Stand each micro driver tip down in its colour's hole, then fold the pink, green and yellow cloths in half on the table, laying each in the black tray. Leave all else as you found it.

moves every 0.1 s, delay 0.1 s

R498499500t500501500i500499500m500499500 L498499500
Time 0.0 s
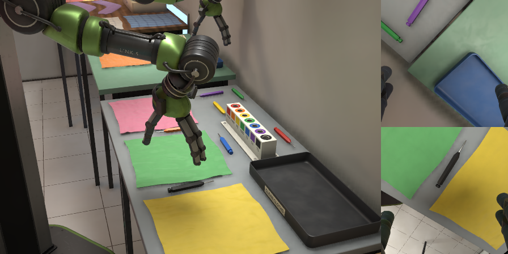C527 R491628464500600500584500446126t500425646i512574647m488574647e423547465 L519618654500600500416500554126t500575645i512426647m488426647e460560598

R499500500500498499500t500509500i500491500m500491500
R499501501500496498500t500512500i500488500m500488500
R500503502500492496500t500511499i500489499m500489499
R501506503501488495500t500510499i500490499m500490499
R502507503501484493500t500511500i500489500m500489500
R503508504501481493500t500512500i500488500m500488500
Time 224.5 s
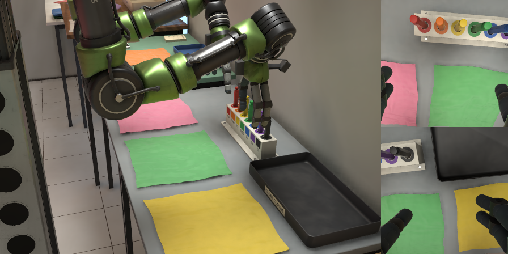C527 R537616485500600500528500404108t500435647i512561649m488561649e464580438 L521616542500600500528500404126t500575646i512427646m488427646e434580542

Rt500490498i500513498m500513498
Rt500496499
hold
B497502500
B490508501
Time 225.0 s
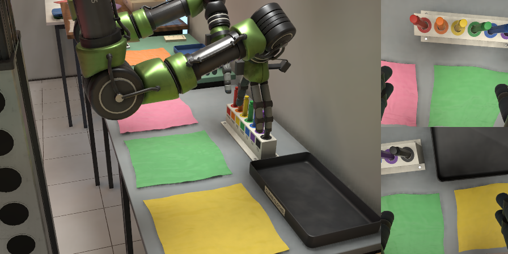C527 R537616485499600500528500404126t500425645i512573647m488573647e464580438 L521616542500600500528500404126t500575646i512427646m488427646e434580543

B478517502
L495498501 B467526503
B459533504
B454537505
B451538505
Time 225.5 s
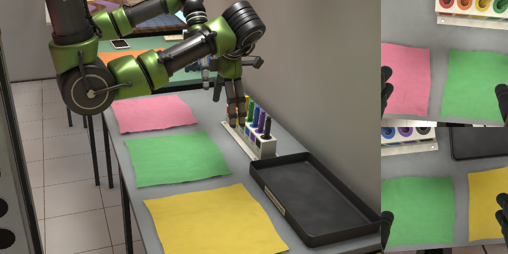C527 R516615495500600500530500404126t500425645i512573647m488573647e443580447 L499616552500600500529500404126t500575646i512427646m488427646e411580551

B452537504
R503501499 B457534503
B464528503
B473521503
B484512502
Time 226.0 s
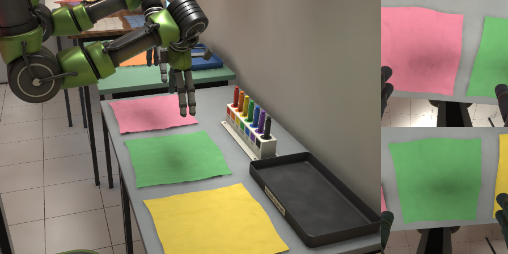C527 R491615507500600500531500405126t500425645i512573647m488573647e420580457 L473616563500600500531500405126t500575646i512426646m488427646e386580561

B494506501
B498510500
B498523499
B495538499
B492549500
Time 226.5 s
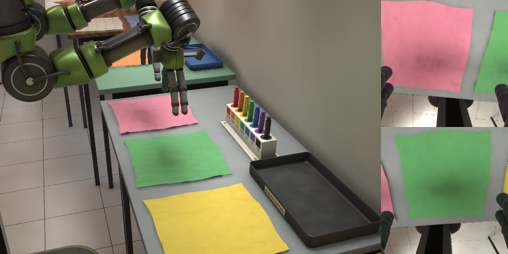C527 R488616513499600501531501405126t500425645i512573647m488573647e414580465 L470616569499600501530501405126t500575646i512426646m488427646e381580569

B490556500
B490559499
B491558499
B492553499
B493544499
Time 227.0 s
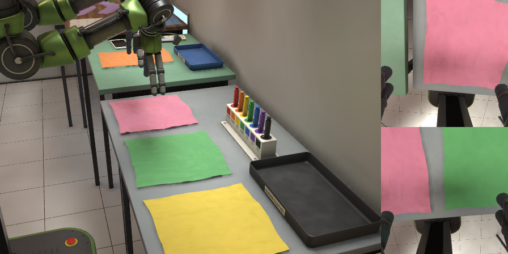C527 R472615542500600499531499405126t500425645i512573647m488573647e400580492 L454616599500600500530500405126t500575646i512426646m488427646e367580596

B495533500
B497519500
hold
hold
hold
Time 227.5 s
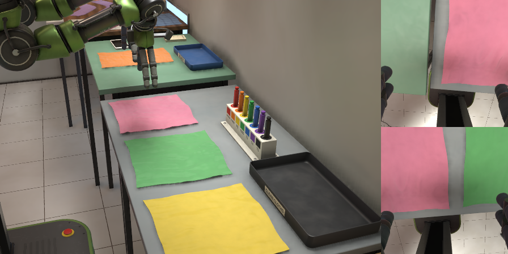C527 R468616550500600500530500405126t500425645i512573647m488573647e396580501 L450616606500600500530500405126t500575646i512426646m488427646e363580605

hold
hold
hold
hold
hold
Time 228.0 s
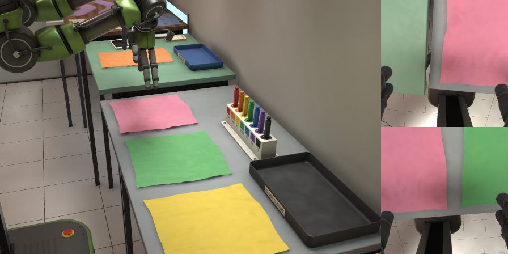C527 R468616550500600500530500405126t500425645i512573647m488573647e396580501 L450616606500600500530500405126t500575646i512426646m488427646e363580604

hold
hold
R499501499 L499501499
R499506500e501507500 L499506500e501507500
R499514500e501515500 L498515500e501515500
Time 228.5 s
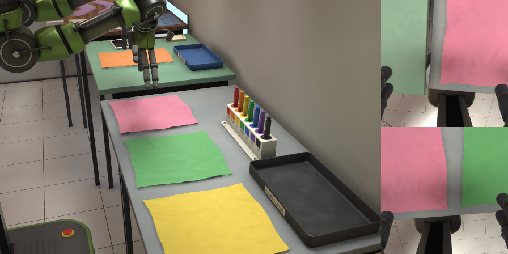C527 R468616549500600500530500405126t500425645i512573647m488573647e396580501 L451616606500600500530500405126t500575646i512426646m488427646e363580604

R499524500e501523500 L499524500e501523500
R499531500e500527500 L499531500e500527500
R499532500e500528500 L500532500e500528500
R499531500e500528500 L499531500e500528500
R499528500e500528500 L499528500e500528500
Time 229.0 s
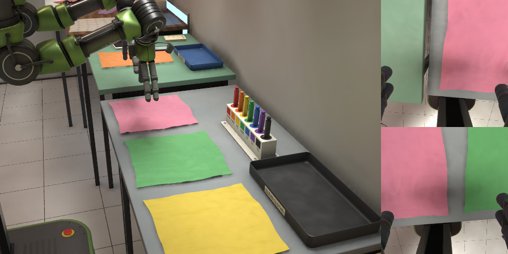C527 R468627550500600500530500405126t500425645i512573647m488573647e396590500 L451628606500600500530500405126t500575646i512426646m488427646e363590604

R499527499e501528500 L499527499e501528500
R499522499e502528501 L499522499e502528500
R499514499e502521501 Le502521500
hold
L499501500
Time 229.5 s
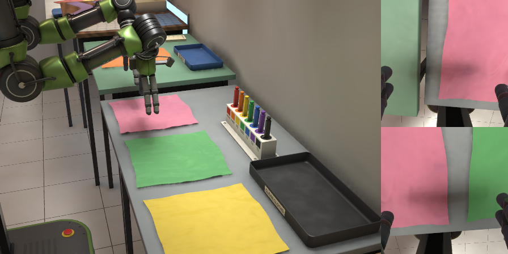C527 R468635549500600500530500405126t500425645i512573647m488573647e396600501 L451636606500600500530500405126t500575646i512426646m488427646e363600604

R499500500
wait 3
R501500501t500508500i500493500m500493500 L502500500t500493500i500508500m500508500
R504500502t500512500i500489500m500488500 L504500500t500488500i500512500m500512500
R507501504t500512500i500489500m500489500 L508501501t500489500i500512500m500512500
R510501505t500511499i500490499m500490499 L510501501t500490500i500511500m500511500
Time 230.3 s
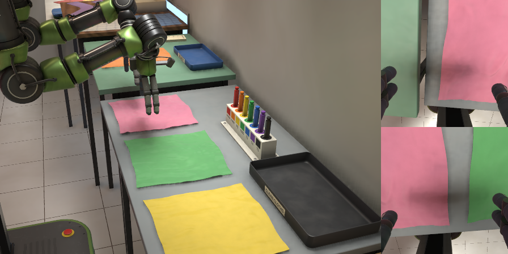C527 R469636550500600500530500405113t500434646i512564647m488564647e397600501 L451636606500600500530500405112t500566646i512436647m488436647e364600605

R512502506t500511500i500490500m500489500 L513502502t500489500i500511500m500511500
R514502507t500512500i500489500m500489500 L515502502t500490500i500512500m500512500
R514502508t500512500i500489500m500488500 L516502502t500490500i500511500m500511500
R514502509t500512500i500489500m500489500 L516502502t500490500i500512500m500512500
R515502509t500512500i500489500m500488500 L517502502t500490500i500512500m500512500
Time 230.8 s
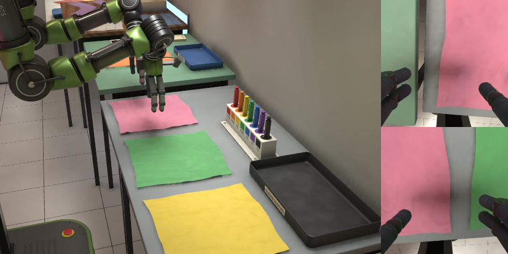C527 R474637553499600500530500405079t500452646i512548647m488547647e402599503 L457637607500600500530500405081t500551646i512453647m488453647e370599606

R515503508t500512500i500489500m500488500 L517503502t500489500i500512500m500512500
R515503508t500511500i500488500m500488500 L517503502t500489500i500511500m500511500
R514504508t500505500i500495500m500495500 L516504501t500489500i500505500m500505500
R514503508t500504500i500495500m500495500 L516504501t500495500i500504500m500504500
R514504508t500503499i500498499 L516504501t500498499
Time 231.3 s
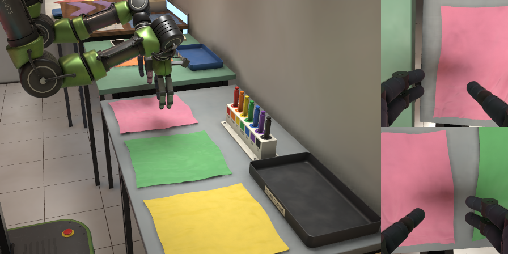C527 R480638556499600500530500405050t500466646i512534647m488533647e408598506 L464638608500600500530500405050t500534646i512467647m488467647e376598607

R514504508t500508498i500493499m500494499 L516504502t500493498i500508499m500508499
R514505509t500502500i500498500m500498500 L516504502t500496499i500502499m500502499
R514505509t500498501i500499500m500501500 L516505501t500499500i500499500m500499500
R514505509500501499500m500502500 L516505501t500502501
R514506508m500501500 L516506501
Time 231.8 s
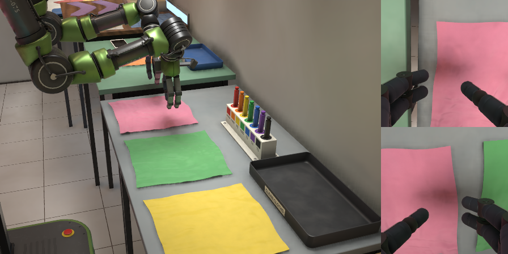C527 R486640560499600500530500405043t500470645i512530646m488530647e414596509 L471640609500600500530500405043t500530645i512470646m488470646e382596608

R513506508 L515506501
R513507508 L515507501500501500500
R513506509 L515507501
R513507509 L515507500
R512508509 L514508500
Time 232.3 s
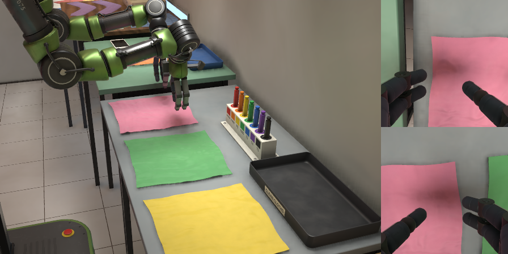C527 R492643563500600499530500404045t500468646i512530646m488531647e419594511 L477643609500600500530500404045t500532646i512469647m488469647e388594609

R512508509 L514508500
R511509508 L514509500
R511508508 L513509500
R509508507 L512508500
R507507506 L509507500
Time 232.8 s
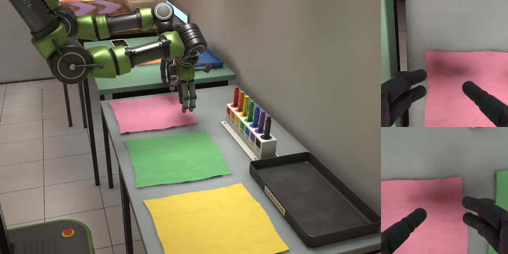C527 R497647567500600499530500404045t500468646i512530646m488531647e424591514 L483647609499600500530500404045t500532646i512469647m488469647e394591610

R505505504 L507505499
R503503502
hold
hold
hold
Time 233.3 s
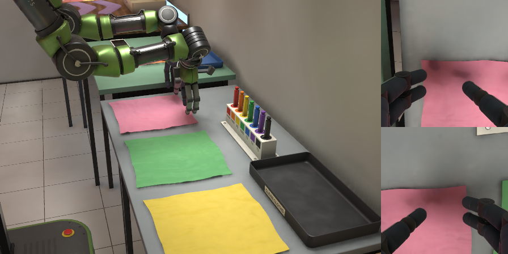C527 R499649568500600500530500404045t500468646i512530646m488531647e425590515 L486649609500600500529500404045t500532646i512469647m488469647e395590610

R499502500 L499501500
R500504501 L500504499
R500508501 L500508498
R500511501501500500500 L500511498500500499500
R499513500 L500513498
R499514500 L499513498
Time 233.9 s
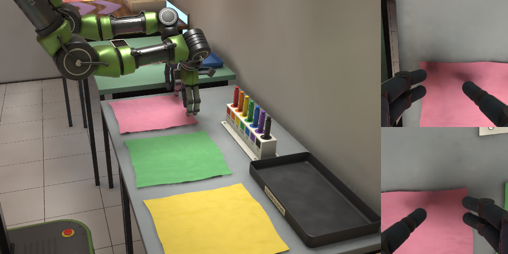C527 R499651569500600500530500404045t500468646i512530646m488531647e426590515 L486652609500600500529500404045t500532646i512469647m488469647e396590610

R500512500 L499511498
R499509500 L499509499
R499505500
hold
hold
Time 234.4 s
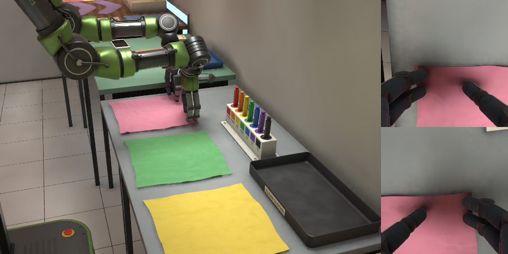C527 R499656569500600500530500404045t500468646i512530646m488531647e426590515 L486656608500600500529500404045t500532646i512469647m488469647e396590610

hold
R499500499 L499500500
R499501499
R499502499 L499501500
R499503500 L499502499
R499503500 L499502499
R499503500 L499502499
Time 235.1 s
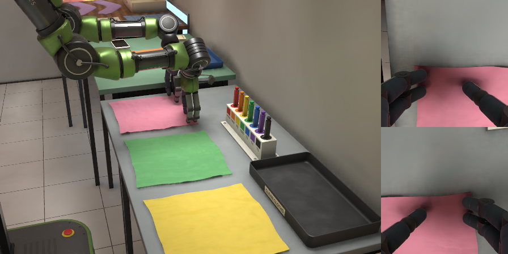C527 R499657569500600500530500404045t500468646i512530646m488531647e426590515 L486657608500600500530500404045t500532646i512469647m488469647e396590610

R499503500 L499502500
R499503500 L499502500
R499503500 L500502500
hold
hold
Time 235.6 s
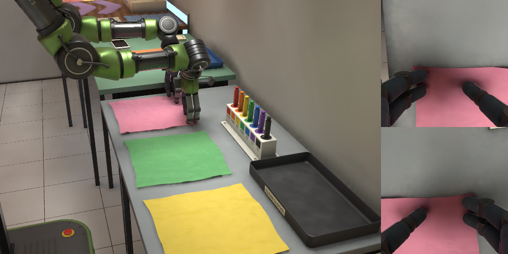C527 R499657569500600500530500404045t500468646i512531646m488531646e427590515 L486657608500600500530500404045t500532646i512469647m488469647e396590610

hold
Rt500505499i500496500m500496500 Lt500496500i500504500m500504500
Rt500505500m500495500 L499501500t500495500i500505500m500505500
L499502500t500495500
Rt500505500i500495500 L499502500t500494500i500505500m500505500
Rt500505500m500495500 Lt500494500i500505500m500505500
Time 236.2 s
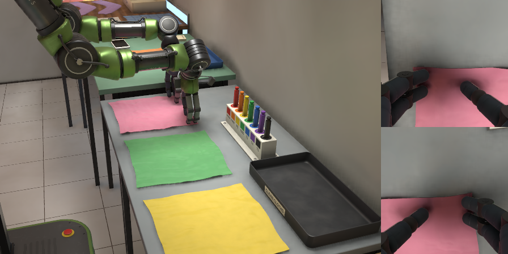C527 R499657569500600500530500404041t500471646i512529646m488530647e427590516 L486657608501600500530500404039t500528646i512473647m488472647e396590610

R499502499t500506500i500495500m500499500 Lt500494500i500505500m500505500
Rt500501500i500495500 Lt500494500i500505500m500506500
R499502499500501500500i500495500 Lt500499500i500505500m500506500
Ri500495500m500499500 Lt500499499i500505500m500506500
Ri500495500 Li500505500m500506499
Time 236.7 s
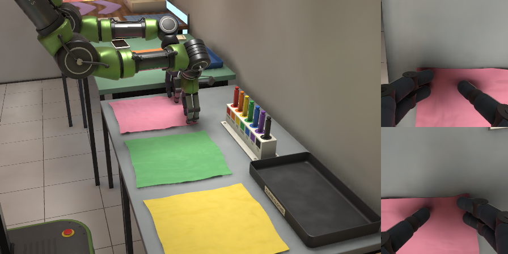C527 R499657569500600501529500404037t500472646i512522646m488530647e427590515 L486657608501600500529500404031t500526646i512479647m488476647e396590610

Ri500495500 Li500506500m500507499
R499503499i500495500 L499501499i500506500
Ri500495500 Li500506500m500506500
Ri500494500 L499502499i500501499m500505500
R499502500t500502500i500498500 Lm500505500
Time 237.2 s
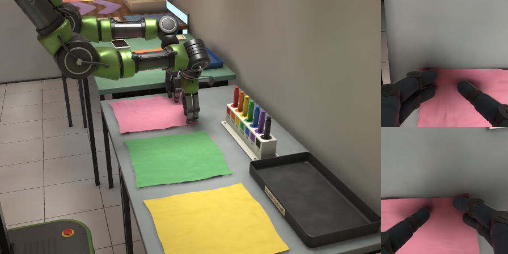C527 R499657569500600500529500404035t500472646i512519647m488530647e427590515 L486657609501600501530500405025t500525645i512482648m488483647e396590610

Rt500513496i500490496m500491498 Li500501499m500506500
Rt500524491i500482493m500482495 L499502499
R499502500t500529487i500476490m500476493 Lt500495499i500504499m500505498
R499501500t500521490i500482493m500480494 Lt500483494i500513495m500513494
Rt500513495i500487495m500487496 Lt500474488i500520491m500521490
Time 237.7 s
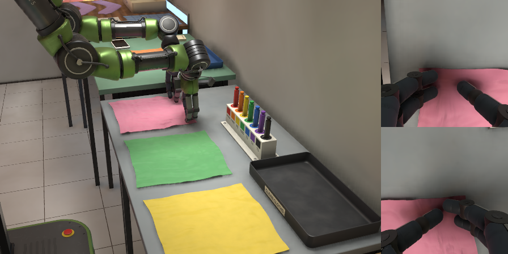C527 R499658569500600500529500404000t500497637i512502641m488511642e427590515 L486657609500600501530500404020t500522645i512485646m488486646e396590610

Rt500488510i500506506m500506506 L499498500500500500500t500475488i500520491m500520491
Rt500489509i500505505m500506506 Li500514494m500514494
Rt500492507i500502504m500504505 Lt500489496i500510497m500511496
Rt500500502i500499502m500499502 L499499500m500512496
Rt500502501i500497501m500497501 Lt500488495i500510496m500512495
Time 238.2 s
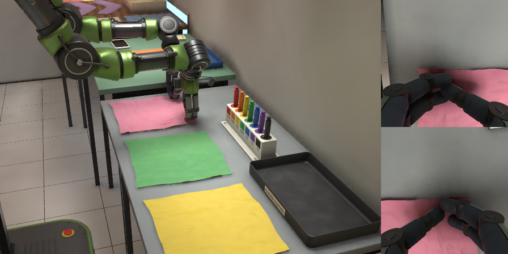C527 R499658569500600500529500404000t500491644i512503646m488510646e427590515 L486657609500600500530500404000t500504638i512499641m488500642e396590610

Rt500503501m500496501 Lt500487494i500512495m500513494
Rt500504500i500497500m500495500 Lt500489495i500510496m500511495
Rt500505500m500494500 Lt500507506i500496504m500495504
Rt500506499m500498499 Li500495504m500494504
Rt500508496i500493497m500492497 Lt500505504
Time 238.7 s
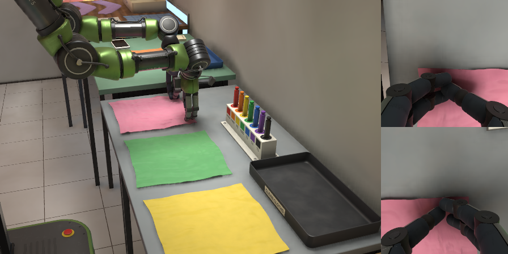C527 R500657569500600500529500404000t500493646i512502647m488509648e427590515 L486657608500600500530500404000t500507643i512498645m488499645e396590610

Rt500519489i500484492m500483492 Lt500500501
Rt500526482i500476486m500478488 Lt500497501i500503501m500503501
Rt500526483i500476486m500480489 Lm500504500
Lt500496501i500504500
Rt500522486 Lt500494500
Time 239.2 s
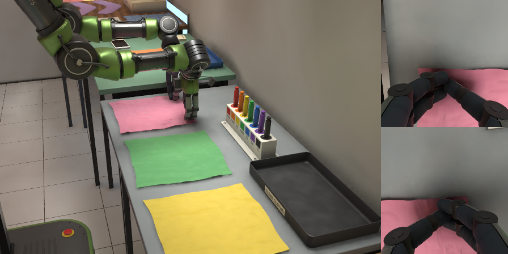C527 R500658568500600500529500404000t500501642i512499645m488501645e427590515 L486657608500600501530500404000t500508646i512497647m488498647e396590610

Lt500493499
Lt500488494i500511495m500510495
Lt500478486i500519490m500518490
Lt500471480i500525485m500525485
Lt500474482m500523486
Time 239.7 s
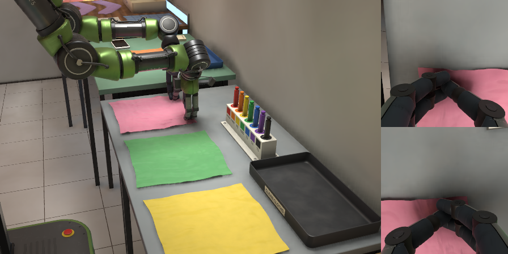C527 R500658568500600500529500404000t500501642i512499645m488501645e427590515 L486657608500600501530500404000t500502644i512499647m488499646e396590610

hold
Lt500478485i500520488m500520488
hold
hold
Lm500519489
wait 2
Lt500506503i500495502m500494502
Li500492502m500492502
Lt500487492i500511494m500511494
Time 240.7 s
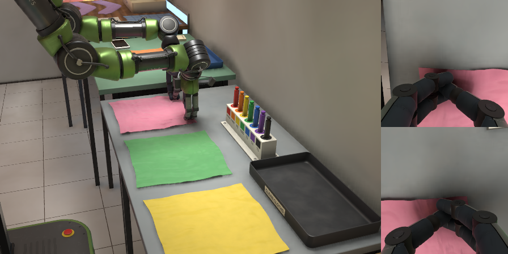C527 R500658568500600500529500404000t500501642i512499645m488501645e426590515 L486657608500600500530500404000t500502644i512500646m488500646e396590610

Lt500476484i500522487m500522487
hold
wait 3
Lt500506503i500492502m500492502
hold
Lt500506502m500493502
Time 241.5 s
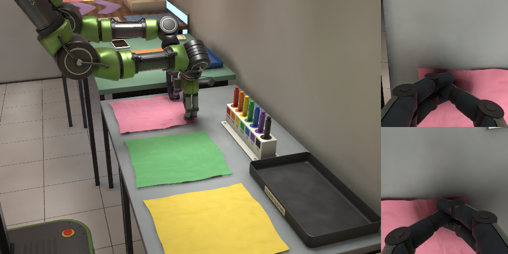C527 R500658568500600500529500404000t500501642i512499645m488501645e426590515 L486657608500600500530500404000t500501643i512500646m488500646e396590610

Lt500488493i500513494m500513494
Lt500479486i500522489m500521489
Lt500478485i500522488m500522488
hold
Li500519489
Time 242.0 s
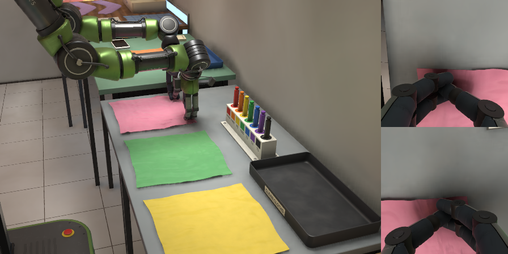C527 R500658568500600500529500404000t500501642i512499645m488501645e426590515 L486657608500600500530500404000t500499642i512503645m488503644e396590610

Lt500507503i500492502m500492502
hold
Lt500506502
Lt500487492i500514494m500514494
Lt500478485i500522488m500522488
Li500522488
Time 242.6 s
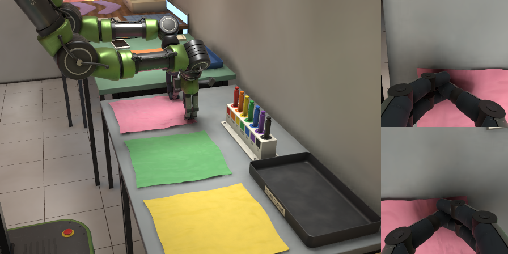C527 R500658568500600500529500404000t500501642i512499645m488501645e426590515 L486657608500600500530500404000t500500642i512501645m488501645e396590610

Li500519489m500519489
hold
Lt500500501i500497500m500497500
Lt500503501i500495501m500495501
Lt500504501i500495501m500495501
Lm500497501
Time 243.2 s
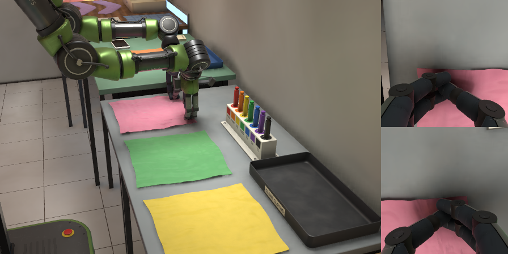C527 R500658568500600500529500404000t500501642i512499645m488501645e426590515 L486657608500600500530500404000t500501642i512499645m488499645e396590610

Li500498501
Lt500504501i500497501m500497501
hold
hold
Lt500505501i500496501m500496501
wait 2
Lt500505502m500495502
Li500495502
hold
Lt500506502
Li500495502m500494502
hold
Lt500506502i500494503
Lm500494503
Lt500506502
Lt500496498i500506498m500507498
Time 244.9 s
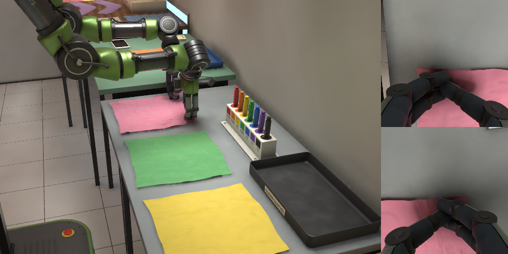C527 R500658568500600500529500404000t500501642i512499645m488501645e426590515 L486657608500600500530500404000t500506642i512495647m488494647e396590610

Lt500483492i500516493m500517493
Lt500475485i500523487m500524487
Li500521488
Lt500480488m500519489
Li500519489m500519489
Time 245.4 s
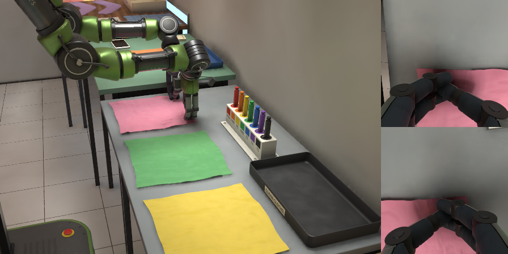C527 R500658568500600500529500404000t500501642i512499645m488501645e426590515 L486657608500600500530500404000t500499640i512501645m488501645e396590610

Lt500480489
Lt500484491i500512492m500513492
Lt500490495i500508495m500508495
Lt500496498i500503498m500503498
Lt500502501i500499500m500499500
Lt500506502i500497501m500497501
Lt500501501i500505499m500505499
Lt500490495i500514494m500514494
Lt500480489i500522489m500522489
Lt500479487i500522488m500522488
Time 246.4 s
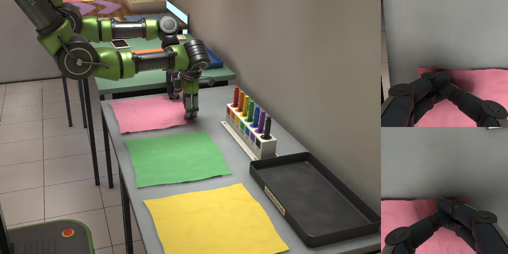C527 R500658568500600500529500404000t500501642i512499645m488501645e426590515 L486657608500600500530500404000t500500641i512500646m488500646e396590610

hold
Lt500480487i500520488m500520488
hold
hold
Lt500479488i500520488m500520488
hold
Lt500479487
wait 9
R498499501 L499498500
R498498500 L499497500
R498496500 L498495500
R498494500i500480488 L498493500
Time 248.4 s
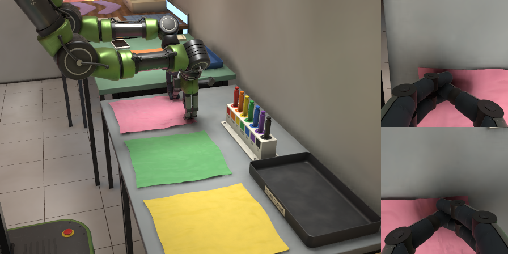C527 R499658569500600500529500404000t500501642i512498645m488501645e426590515 L486657609500600500530500404000t500498642i512501646m488501646e396590610

R498492499t500521486 L498492499
R498491499 L498490499t500507504i500495501m500495501
R498490499 L497490499i500494501m500494501
R498490499t500505498i500498497m500496498 L497490499t500507503i500495501
R498490500t500502499i500500499m500498500 L498491499t500505502i500499500
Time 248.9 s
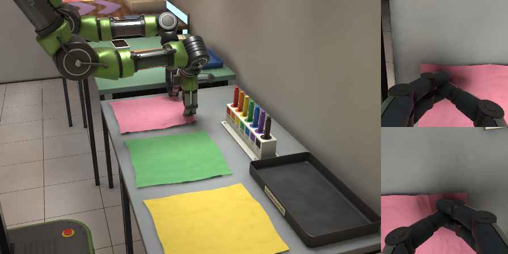C527 R499654568500600500529500404000t500500643i512499645m488502645e425590515 L486653608500600500530500404000t500500643i512496647m488496647e395591610

R498491500499499500500t500500499i500501499m500499500 L498492499
R498493500t500500499i500500499m500499499 L498493499t500506502
R498494499t500497500i500502500m500501500 L498494500i500499500
R499496499500500500500t500497501 Lt500506502
Rt500497501i500502501 L499498500t500505502i500499500
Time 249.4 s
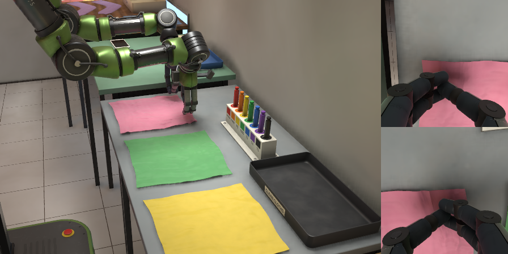C527 R498652568500600500530500405000t500498642i512502645m488504646e425591515 L485651608500600500530500404000t500500642i512497647m488496646e395591610

Rm500501501 Lm500499500
R499499500t500497501i500503501 Lt500505502i500499500
Lt500505501
Rt500497501m500501500
hold
Rt500496501i500504501m500502500 Lt500505502i500498500m500498500
Rt500487503i500513503m500510502 Lt500512504i500491502m500491502
R499500500t500471503i500523503m500525503 Lt500525504i500479502m500478502
Rt500466502i500532502m500530502 Lt500530503i500471502m500478502
